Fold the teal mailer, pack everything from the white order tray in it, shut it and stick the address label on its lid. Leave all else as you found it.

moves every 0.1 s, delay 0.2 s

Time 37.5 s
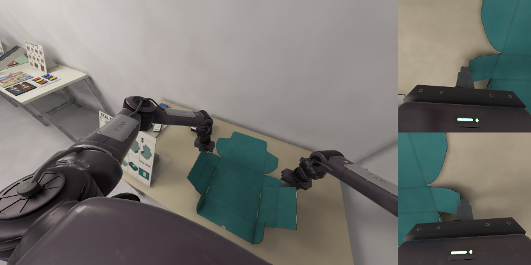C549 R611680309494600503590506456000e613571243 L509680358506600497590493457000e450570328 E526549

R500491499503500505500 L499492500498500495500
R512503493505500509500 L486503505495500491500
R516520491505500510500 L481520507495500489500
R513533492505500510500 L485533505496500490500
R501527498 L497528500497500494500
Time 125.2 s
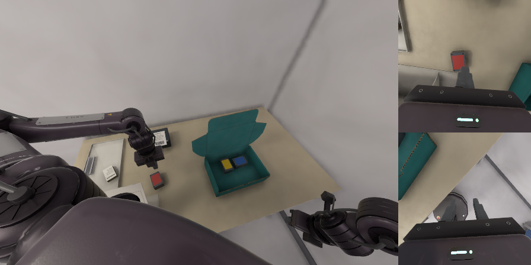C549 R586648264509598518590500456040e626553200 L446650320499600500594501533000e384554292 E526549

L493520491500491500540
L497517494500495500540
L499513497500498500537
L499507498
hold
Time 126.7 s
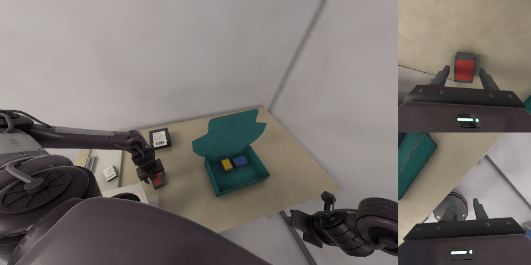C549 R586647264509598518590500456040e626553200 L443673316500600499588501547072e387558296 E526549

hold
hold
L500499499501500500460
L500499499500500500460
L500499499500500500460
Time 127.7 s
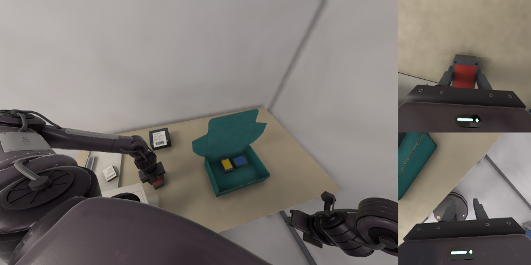C549 R586647264509598518590500456040e626553200 L443678316500600500588500547051e389560299 E526549

L500500499500500500490
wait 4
L500489499
L500477499
L500464499
L503455497500501500500
L514456495500502500500
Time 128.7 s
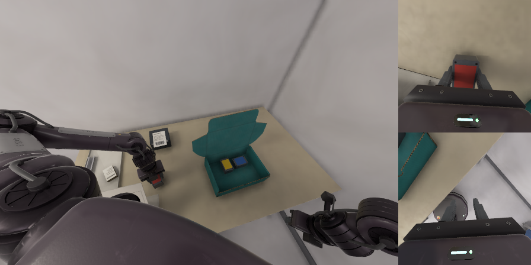C549 R586647264509598518590500456040e626553200 L443671316500600500588500547050e387558296 E526549

L527463492500503500500
L539475491500505501500
L546487489499506501500
L549493488499506500500e538508546
L549495487500506500500
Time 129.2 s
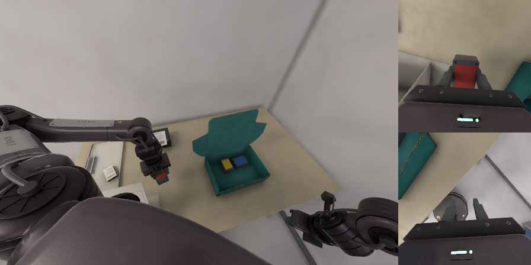C549 R586647264509598518590500456040e627553200 L457653313500600500591500542050e388556298 E526549

L550496488500505500500
L551497489500505499500e555502538
L551498493500504499500e562489534
L553498498500503500500e566481530
L557498503500503500500e566489521
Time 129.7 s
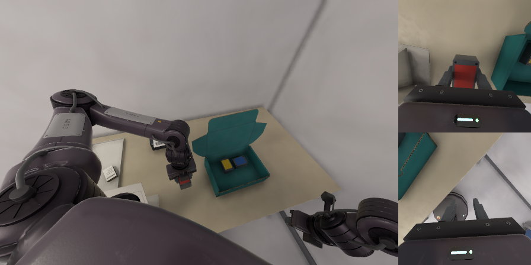C549 R586647263509598518590500456040e626553200 L484651307500600499595500532050e413560321 E526549

L561498507e566490513
L562499509e565489507
L561499511e560495500
L561499512e556500495
L558501512
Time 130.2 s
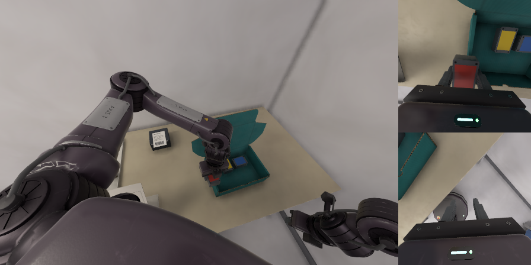C549 R586648263509598518590500456040e626553200 L517651310499600499596501529050e450553331 E526549

L549509510
L536517507
L518522504
L503522501
L497514500
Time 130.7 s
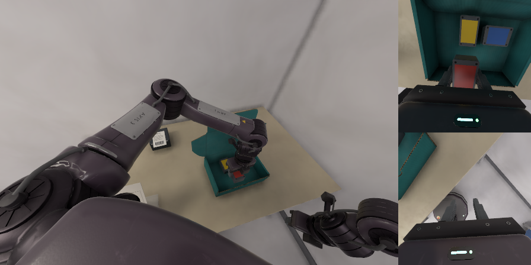C549 R586648263509598518590500456040e625553200 L544656316499600499596501529050e476556326 E526549

hold
hold
hold
hold
hold
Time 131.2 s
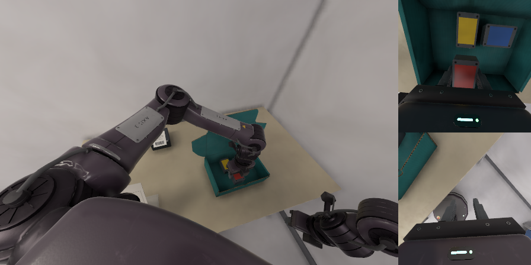C549 R586647263509598518590500456040e626553200 L544661316500600500596500529050e478560325 E526549

L497499500
L496499500
hold
L498499500
hold
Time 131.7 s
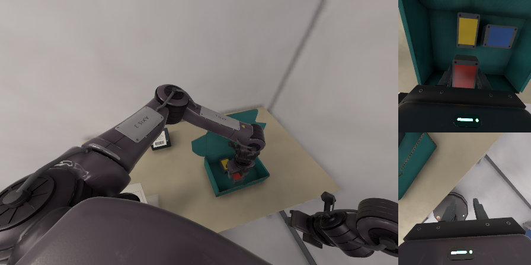C549 R586647263509598518590500456040e626553200 L544661316500600500596500529050e478560325 E526549

hold
L498510499
L498522499
L499527499
L499526499
L498523500
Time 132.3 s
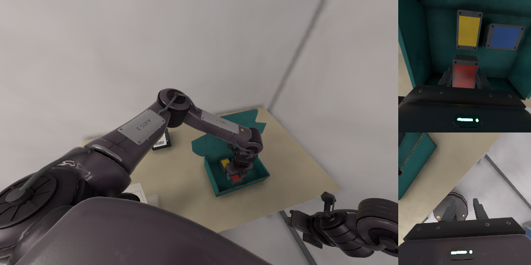C549 R586647263509598518590500456040e626553200 L543667316499600499596501529050e478562325 E526549

L499518499500500499514
L499510499500500499513
hold
hold
hold
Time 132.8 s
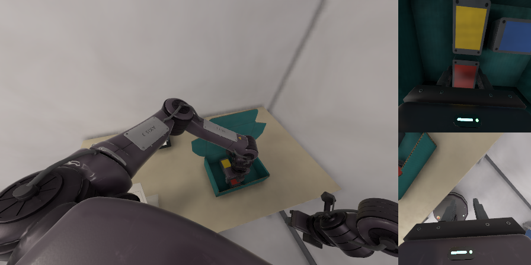C549 R586647263509598518590500456040e625553200 L543677316500600499596500529062e480569322 E526549

hold
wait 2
L499488500
L498475500
L498461499e497476506
L495452498
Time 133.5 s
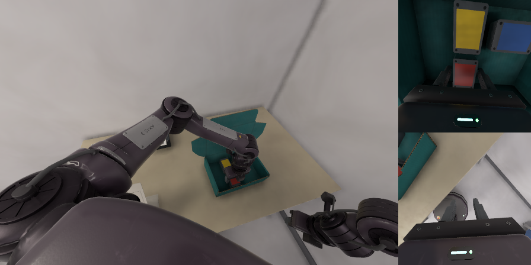C549 R586648263509598518590500456040e625553200 L543674316500600500596500530063e480568323 E526549

L484452496
L469460493
L452474490
L439489487
L433497486
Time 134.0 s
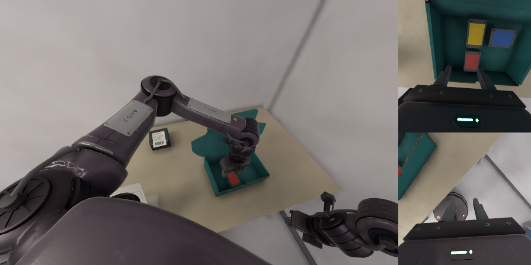C549 R585648263509598518590500456040e625553200 L534651314501600500596499529063e469555328 E526549

L432499486e444496500
L433500488500500501500e442495495
L433500491500500501486e438498489
L433500499e431498480
L434500508
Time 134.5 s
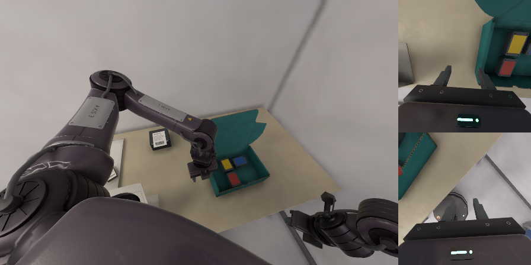C549 R586648263509598518590500456040e626553199 L499649308500600500596500529063e438552330 E526549

L435500516
L437500523
L438500525
L438500525
L437500523
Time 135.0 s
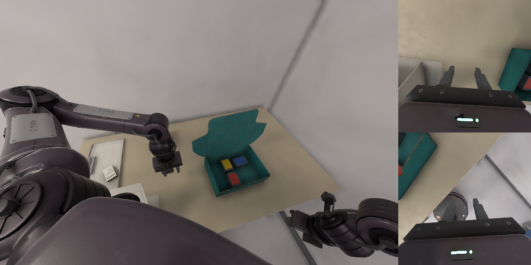C549 R586647263509598518590500456040e626553200 L464650316500600499596500529049e399552311 E526549

L437500521
L436501518
L435501515
L435501512
L434501510
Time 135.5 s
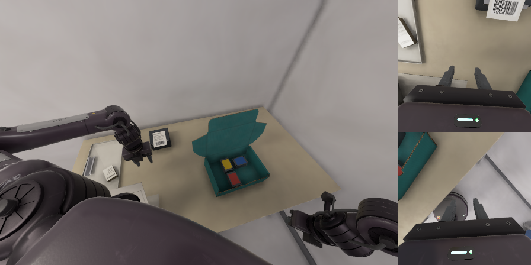C549 R586648264509598518590500456040e626553200 L429650328501600499596500530049e380556282 E526549

L435501508
L434501507500501501500
L434501507
L435501507
L435501507e502501504
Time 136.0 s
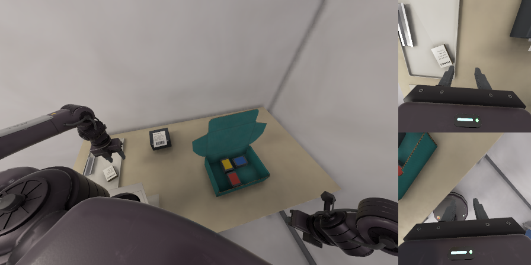C549 R586647264509598518590500456040e627553200 L392651334500600499596500529049e377555268 E526549

L436502506
L440504505
L446506504
L456511504
L465515502
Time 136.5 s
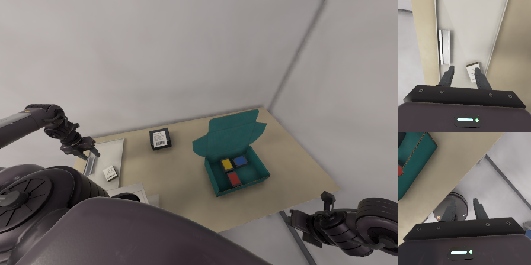C549 R587648264509598518590500456040e627553200 L358653338501600499596500529049e378554272 E526549

L474517501
L482517500
L491510499
hold
hold
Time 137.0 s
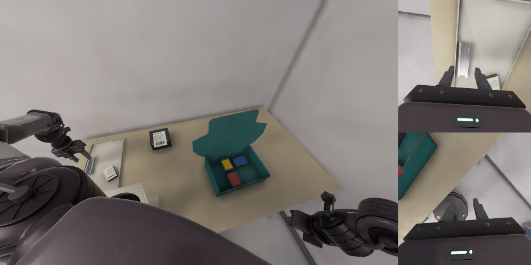C549 R587648264509598518590500456040e627553200 L342662339500600499596500529049e382555286 E526549

hold
hold
hold
hold
L502499498
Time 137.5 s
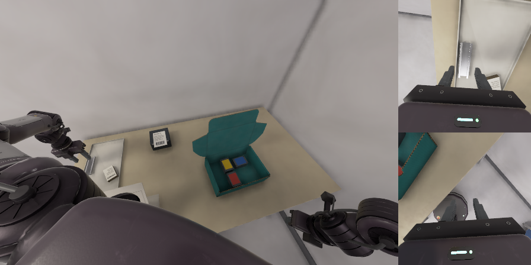C549 R587648264509598518590500456040e627553200 L342662339500600499596500529049e382555287 E526549

hold
L502499498
hold
hold
L503508500500501500518
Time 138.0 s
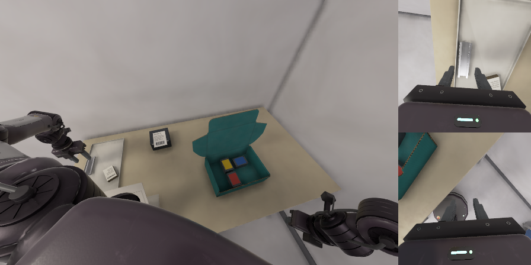C549 R587648264509598518590500456040e627553200 L342662339500600499596500529049e382555286 E526549

L506517501
L506521501
L505521501
L503519499
L501516498
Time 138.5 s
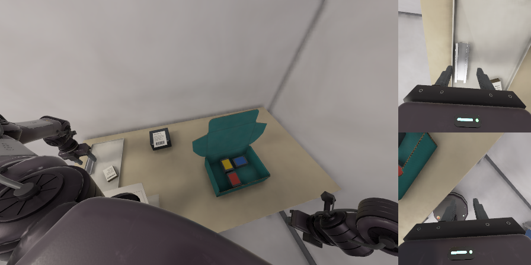C549 R587648264509598518590500456040e627553200 L344670340500600499596500528066e384556290 E526549

L500509498
hold
L501498499501500500500
L501498499501500500474
hold
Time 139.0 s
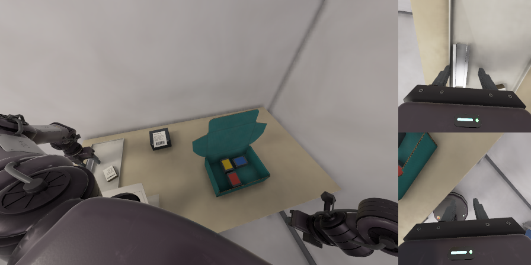C549 R587648264509598518590500456040e627553200 L345676339500600499596500528067e386558294 E526549

hold
hold
L501499499
hold
hold
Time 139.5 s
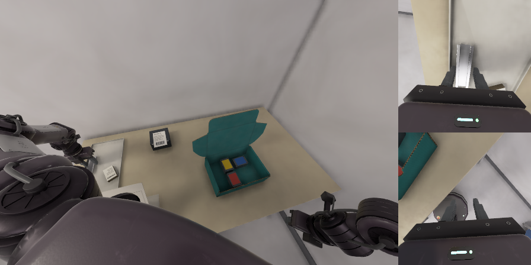C549 R587648264509598518590500456040e627553200 L344676339500600500596500528041e386558293 E526549

L501501499
L501503499
L501503499
L501502499
hold
hold
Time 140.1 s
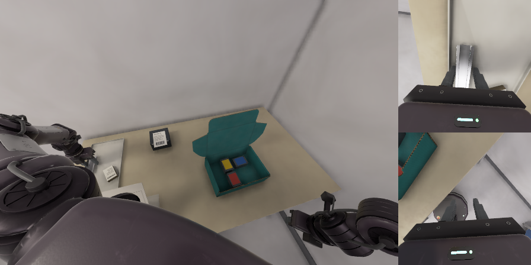C549 R587648264509598518590500456040e627553200 L345677340500600500596500528041e387559294 E526549

L500499499500500500460
hold
hold
L501498498
hold
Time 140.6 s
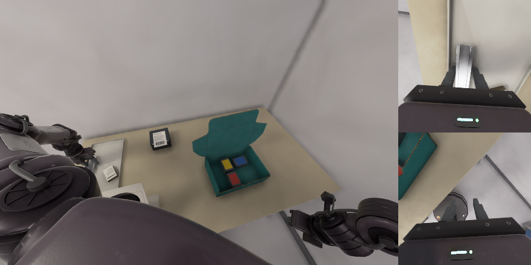C549 R587648264509598518590500456040e627553200 L345678340500600499596500528041e387559295 E526549

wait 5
L500498499
hold
hold
L500487499
L500474499
L502462498
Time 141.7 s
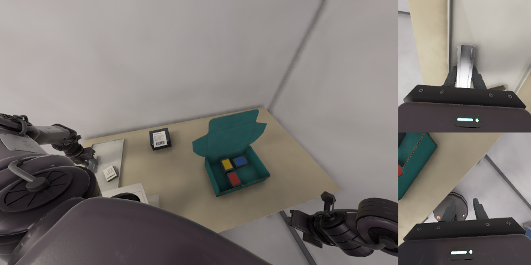C549 R587648264509598518590500456040e627553200 L345678340500600499596500528034e387559295 E526549

L506453497e487487473
L521454495e486485469
L536462493e490487468
L552477493e492494471
L562490492
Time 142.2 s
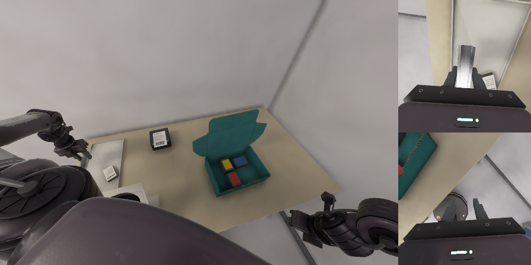C549 R587648264509598518590499456040e627553200 L349658339500600500596500528034e380552281 E526549

L567496492500499499500
L566497491
L566498491e499503497
L566498491e500505503
L567497491e502504511
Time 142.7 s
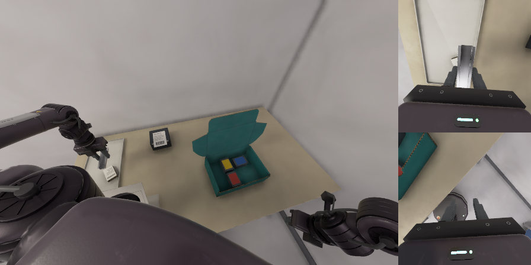C549 R587647264509598518590500456040e627553200 L381651335500600500596500529034e377549269 E526549

L567498490e504504518
L566498489
L565497488
L564498485500499500500
L564499482
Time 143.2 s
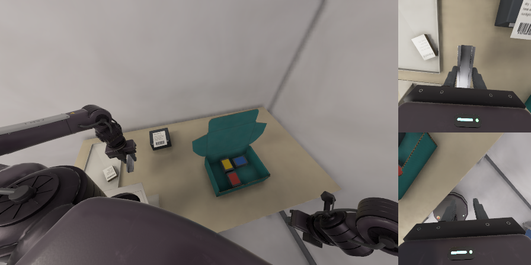C549 R586647264509598518590499456040e627553200 L417651330500600500596500529034e378552275 E526549

L563498480
L563498478
L561499475e534505551
L561499474
L561498476
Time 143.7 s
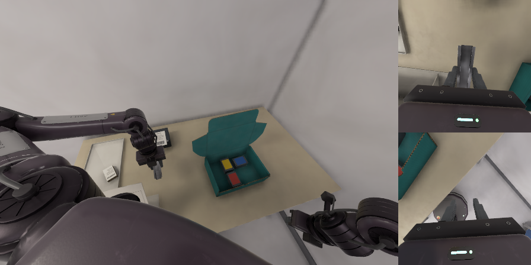C549 R586647264509598518590500456040e626553200 L452650321499600500596501529034e388556297 E526549

L561500476e561503549
L563499483e571495544
L564499492500500499500e576486535
L565500501e572490524
L563500510e566497513
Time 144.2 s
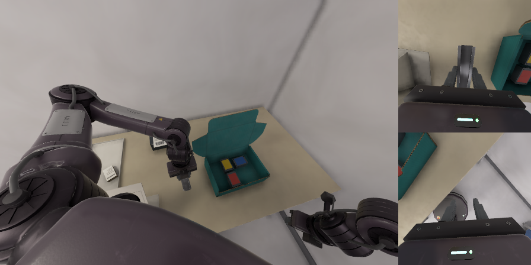C549 R586648264509598518590500456040e626553200 L485650309499600500596501530034e419557324 E526549

L560499514
L555499516
L541499513
L527499509
L512499504
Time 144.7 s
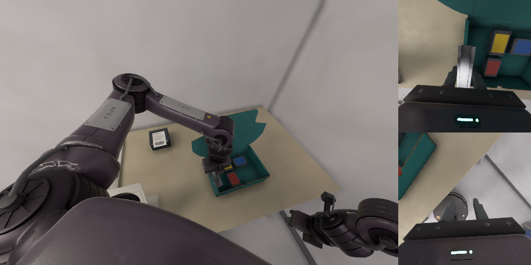C549 R586648263509598518590500456040e626553200 L519651314499600499596501530034e453554331 E526549

L502499501
hold
hold
hold
hold
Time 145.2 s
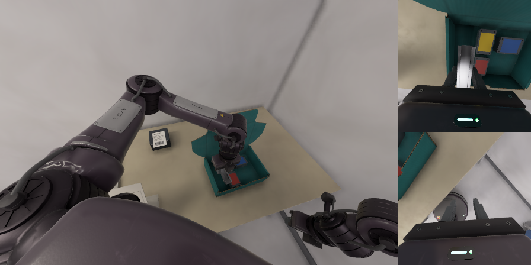C549 R586648263509598518590500456040e626553200 L527651317500600500596500530034e460555330 E526549

L498500500
L497500500
L497500500
hold
hold
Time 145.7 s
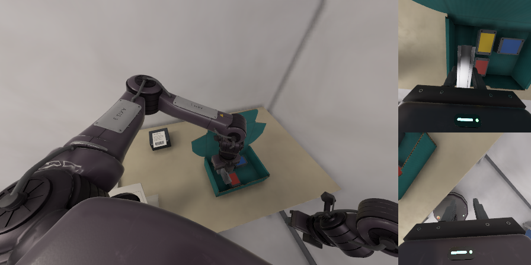C549 R586648263509598518590500456040e626553200 L527651317500600500596500529034e459555330 E526549

hold
L499510500
L499523500
L498534499
L499539499
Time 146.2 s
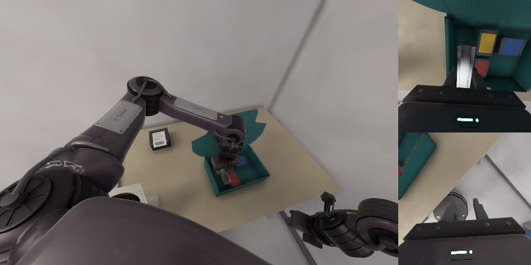C549 R586648263509598518590500456040e626553200 L527654317500600500596500529034e460556330 E526549

L498537500e509518496
L499530500
L499523499
L498519499500500500514
L499510500500500500513
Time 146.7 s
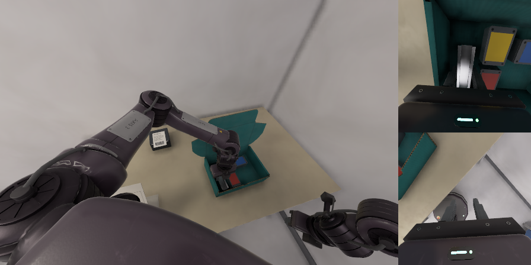C549 R586648263509598518590500456040e626553200 L527674317500600500596500529034e463566328 E526549

hold
hold
L498499499
hold
hold
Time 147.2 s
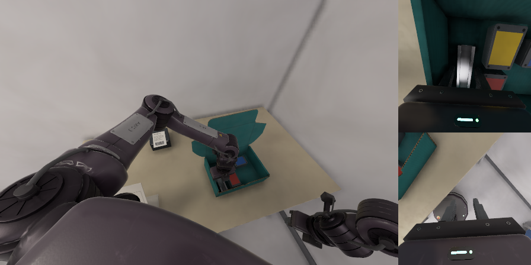C549 R586648263509598518590500456040e626553200 L527678317500600499596500529047e465569328 E526549

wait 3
L499488500
L499476500
L499462499
L497453498
L492451497e487472505
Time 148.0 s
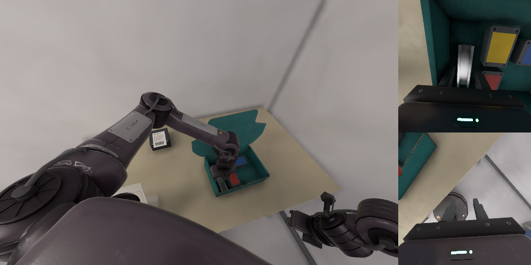C549 R586648263509598518590500456040e626553200 L527673317500600500596500529047e463567328 E526549

L483456494e483475504
L464472488e467485503
L445490483e451493501
L435499481
L434500483500500500517
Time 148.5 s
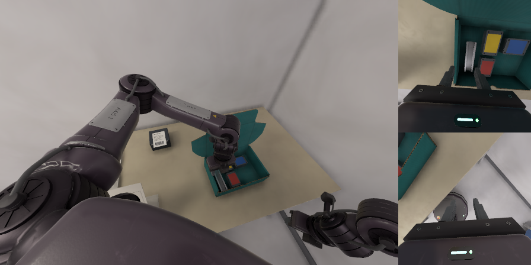C549 R586648263509598518590500456040e625553200 L518650315500600500596500529047e452554331 E526549

L435500491
L435500500
L436500511
L437500519
L438500523
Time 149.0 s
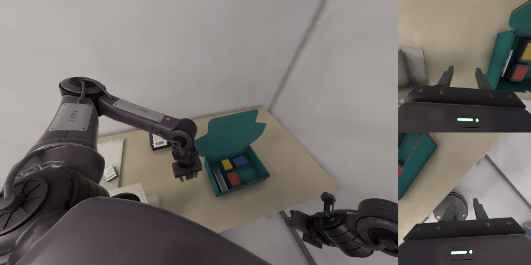C549 R586648263509598518590500456040e626553200 L484650309500600500596500529060e417554323 E526549

L439500524
L439500523500499501500
L438500520500497501500
L436500515500494501500e476506450
L435501511500492500500e481508452
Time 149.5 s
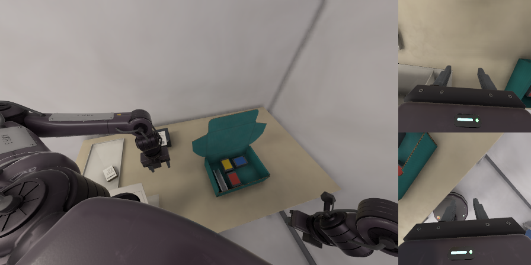C549 R586648264509598518590500456040e627553200 L450650322500600499595500530064e387554296 E526549

L436502507500490500500e486503458
L435502502500489501500e490495464
L435502499501487501500e494498467
L436503498501486501500
L441505497500487501500
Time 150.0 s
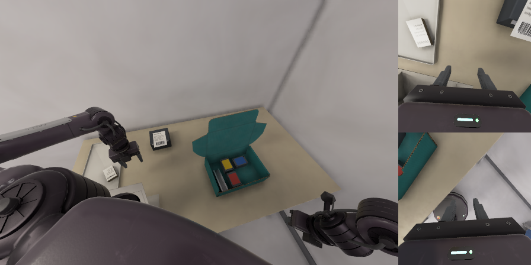C549 R586648264509598518590500456040e627553200 L415651327501600499589500545064e377556270 E526549

L447507497500489500500
L456512498501492500500e500501494
L465516498500495501500e500503502
L475518499e501502507
L483517499
